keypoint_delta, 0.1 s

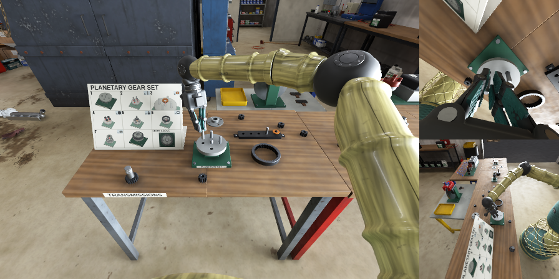R -41 451 627, 15 95 -27, 88 0 48, 11. Base. Camera 1448, 0 64 77, 100 0 0

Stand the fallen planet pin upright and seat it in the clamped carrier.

R499509501510498504491499493 B500500500
